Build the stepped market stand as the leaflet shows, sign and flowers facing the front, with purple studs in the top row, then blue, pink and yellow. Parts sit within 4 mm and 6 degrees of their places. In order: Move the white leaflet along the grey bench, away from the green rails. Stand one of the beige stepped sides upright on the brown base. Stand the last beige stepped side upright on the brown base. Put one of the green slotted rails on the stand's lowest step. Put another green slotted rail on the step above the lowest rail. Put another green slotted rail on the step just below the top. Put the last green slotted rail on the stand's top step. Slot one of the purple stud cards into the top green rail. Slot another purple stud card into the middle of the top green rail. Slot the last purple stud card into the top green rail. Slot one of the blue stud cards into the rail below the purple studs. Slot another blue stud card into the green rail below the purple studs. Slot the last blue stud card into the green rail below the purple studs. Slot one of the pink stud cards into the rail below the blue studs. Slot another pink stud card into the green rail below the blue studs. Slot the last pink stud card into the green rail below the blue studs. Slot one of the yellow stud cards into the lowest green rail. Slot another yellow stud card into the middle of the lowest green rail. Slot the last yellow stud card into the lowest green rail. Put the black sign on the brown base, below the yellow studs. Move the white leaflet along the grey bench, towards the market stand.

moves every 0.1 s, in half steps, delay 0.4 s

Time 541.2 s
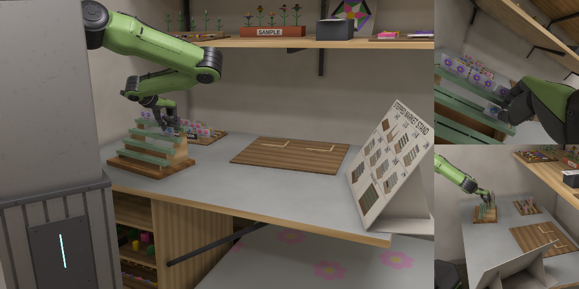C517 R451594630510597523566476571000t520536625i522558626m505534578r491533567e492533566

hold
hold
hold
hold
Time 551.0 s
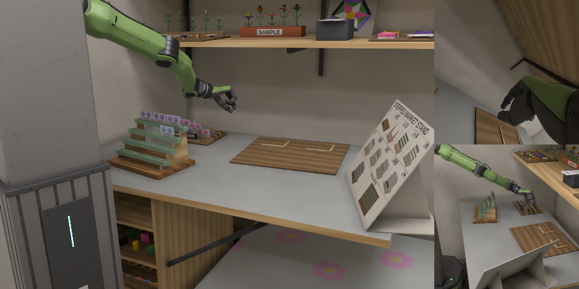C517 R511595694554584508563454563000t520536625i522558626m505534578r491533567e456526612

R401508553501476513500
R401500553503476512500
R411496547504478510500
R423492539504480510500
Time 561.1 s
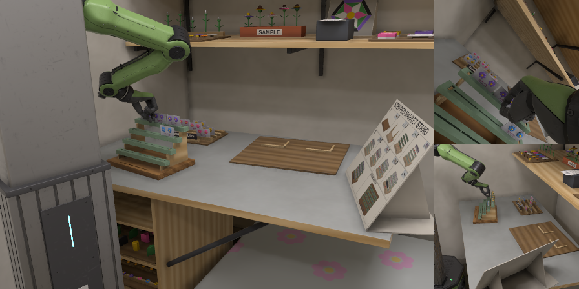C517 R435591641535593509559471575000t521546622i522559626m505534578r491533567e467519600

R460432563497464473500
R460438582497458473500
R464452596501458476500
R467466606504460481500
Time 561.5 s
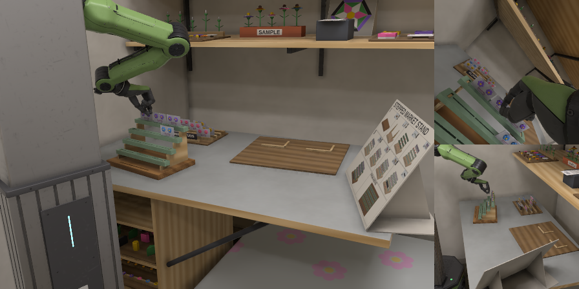C517 R432582644541591512550466580000t521546622i522559626m505534578r491533567e465516605

R472478610505464485500
R476486612505468492500
R481492616505470497500
R486496616503472501500
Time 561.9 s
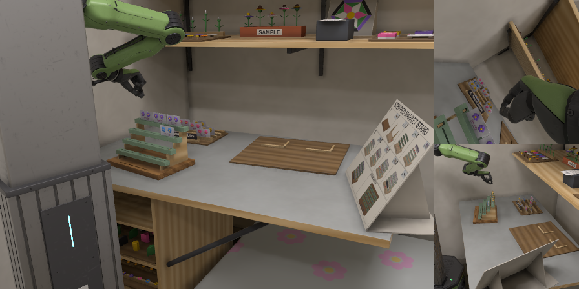C517 R424569662552582525518461590000t521546622i522559626m505534578r491533567e460506618

R487496617500474504500
R488494616499474510500
R491494605498478511500
R492494588495482510500
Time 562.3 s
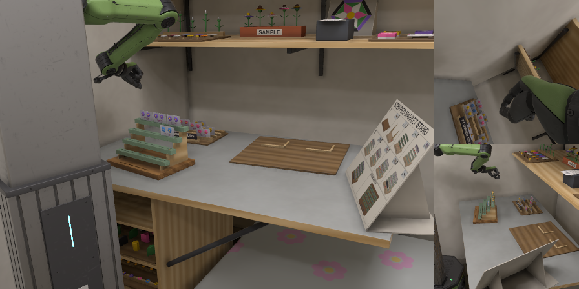C517 R419565687550576541492457590000t521546622i522559626m505534578r491533567e453493628

R491492565496488509500
R493492542497492507500
R497494521498496504500
hold
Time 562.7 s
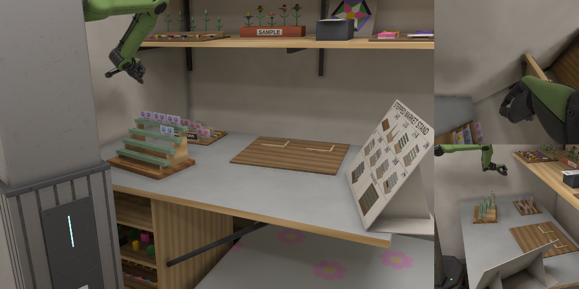C517 R417564712539578548478457588000t521546622i522559626m505534578r491533567e444482635

hold
hold
R500500500
R500506500e500506500
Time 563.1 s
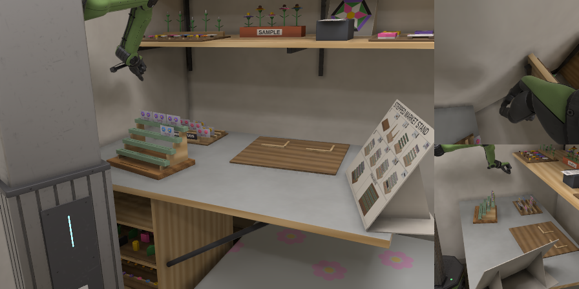C517 R415563722532582548473459587000t521546622i522559626m505534578r491533567e437478639

R500518500e500518500
R500532500e500532500
R500542500e498540501
R500550500e490540506
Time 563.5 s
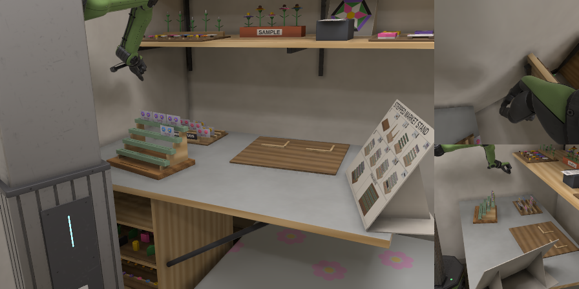C517 R415563722532582548474458587000t521546622i522559626m505534578r491533567e438478639

R500552500e485540507
R499550498e490542506
R499544498e498542501
R500542500e502542499
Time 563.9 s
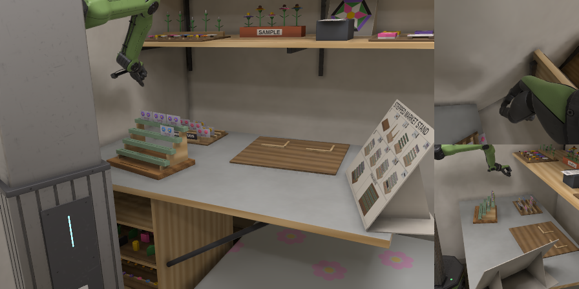C517 R415571722532582548474459587000t521546622i522559626m505534578r491533567e437484639

R502544499e500544500
R502544499e502544499
R500544500e502542499
R499542498e502544499
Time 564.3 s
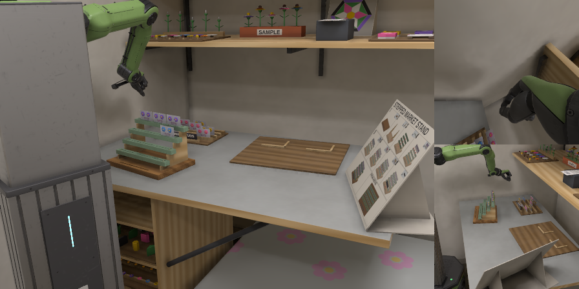C517 R415581722532582548474459587000t521546622i522559626m505534578r491533567e435493641

R499544498e500542500
R500544500e500542500
R500542500e503544498
R500534500e516546492
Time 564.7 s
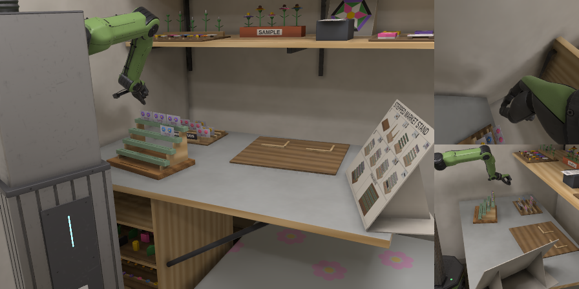C517 R415591722532582548474459587000t521546622i522559626m505534578r491533567e435503640

R500522500e516536492
hold
hold
hold
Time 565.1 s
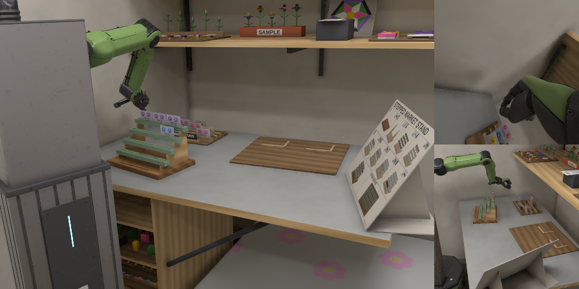C517 R415601722532582548474459587000t521546622i522559626m505534578r491533567e435513640

R499500498
hold
R503502501
R518506505497498492500
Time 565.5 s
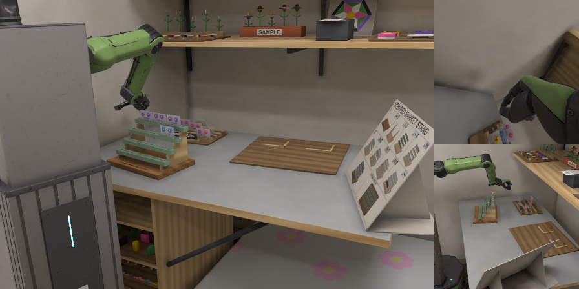C517 R415602722531582549474458587000t521546622i522559626m505534578r491533567e438518639

R538514511494496483500
R563522517488492474500
R580526522484486470500
R590522523478478469500
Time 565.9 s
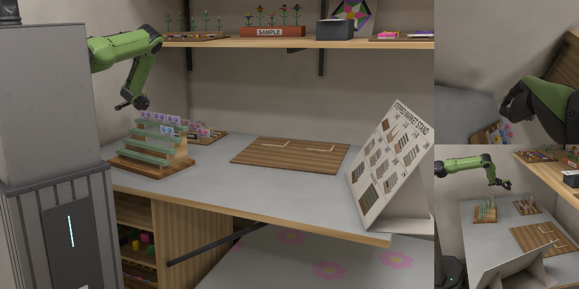C517 R416603722532581548473459587000t521546622i522559626m505534578r491533567e438518639

R594518521475472471500
R585512515474470478500
R571506505475468487500
R560500493477464493500
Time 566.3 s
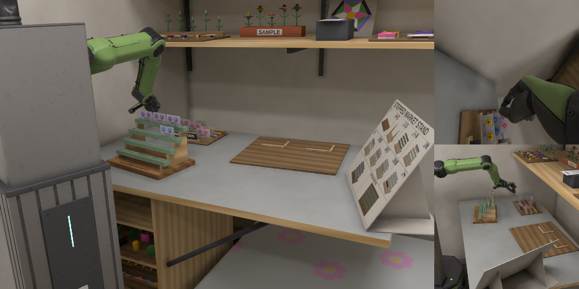C517 R431607726544578544459474588000t521546622i522559626m505534578r491533567e439521638

R553494486480462498500
R542494476483460503500
R531494466486460509500
R521500463492464510500
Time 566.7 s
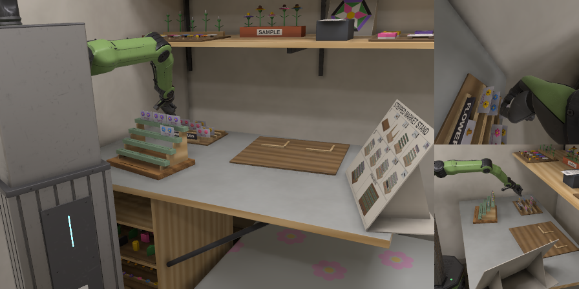C517 R449610729545580540437498577000t521546622i522559626m505534578r491533567e445525635

R513506464496470509500
R503514475500482504500
R499518487
R497512492500498500500
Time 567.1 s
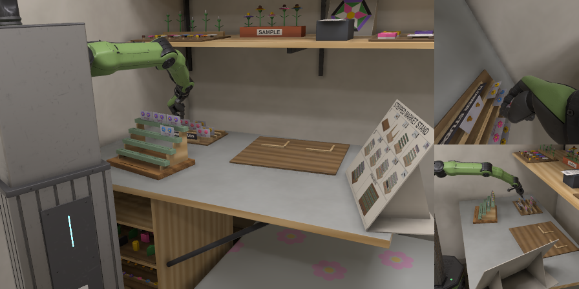C517 R457609723530586542417503555000t521546622i522559626m505534578r491533567e451530631

hold
R500500500
hold
hold
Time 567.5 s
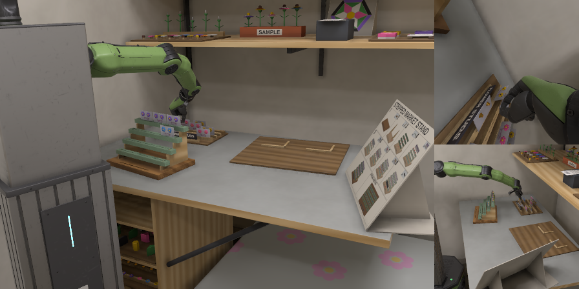C517 R457612718523586545411500545000t521546622i522559626m505534578r491533567e454534627

Rt499496501i500506501
Rt497479505i499520503m501503499r499501500
Rt495459505i497536501m501505500r499503500
Rt495451500i496539496m501506499r499505501
Rt496460496i494527495m500507497r500505501
Rr500504500
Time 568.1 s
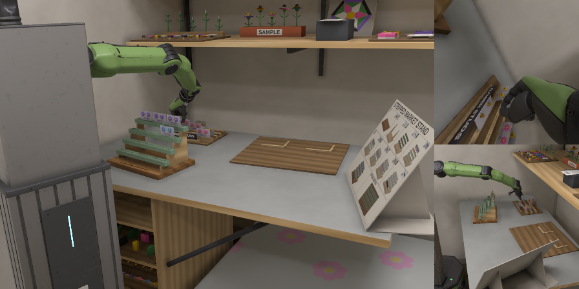C517 R457612718523586545411500545000t521544623i522562627m505534578r491533567e454534627

Rr500503499
Ri499502499
hold
R498496501
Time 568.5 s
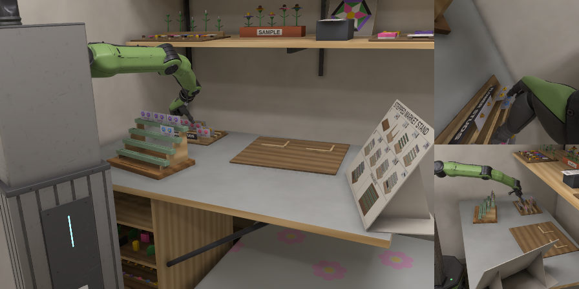C517 R457612718523586545411500545064t515493625i517602625m506542576r490538568e454534627

R498490501e500490500
R500488500e502488499
hold
hold
hold
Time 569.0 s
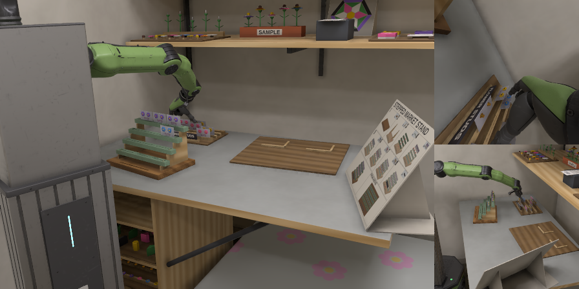C517 R457611718523586545411500545072t515488623i515605624m506543575r490540566e454534627

hold
hold
hold
R499510498504502500500t500502500i500496501
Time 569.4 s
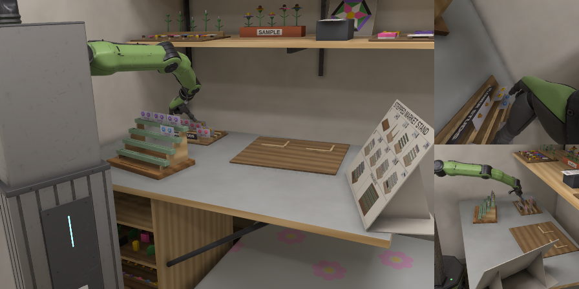C517 R457610718523586545411500545072t515488623i515605624m506543575r490540566e454533627

R500522496508502497500t500510502i500489502
R498526494508504497500t500506502i500488502m500500499r500500499
R497524495506504498500t500514503i500481502m500500497r500500498
R497522495506502498500t500503500i500498500m500501500r500500499
R497522495506502498500t500512501i500491501m500500499r500500499
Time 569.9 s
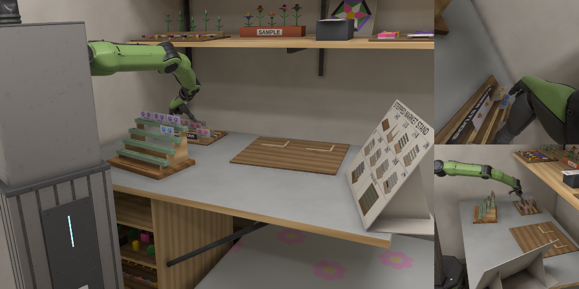C517 R457611718523586546411500545071t515488623i515605624m506543575r490540566e455533627

R498512497503502498500t500496499i500507499m500500502r500500501
Rt500499500i500499500m500500501
Rt501508501i501492500m500500498r500500499
R499500498t500499500i500501500m500501500r500500501
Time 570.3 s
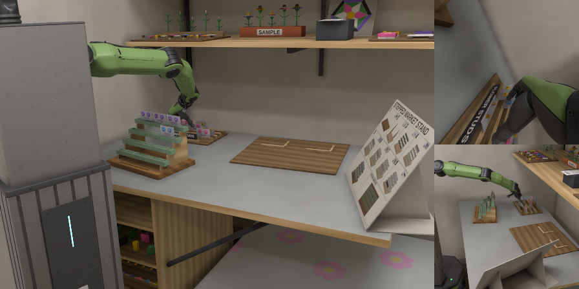C517 R457616717526583550412499547050t515500626i515587626m506543573r490540565e457537624

Rt500506500i500495500m500500498r500500499
R500498500t500494498i500510499m500500502r500500501
R498496501i500507499
hold
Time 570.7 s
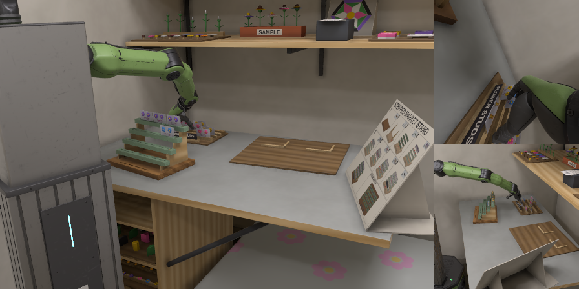C517 R457618717527582550412499548050t515501626i515588626m506544574r490540566e457538623

hold
hold
hold
R499500498
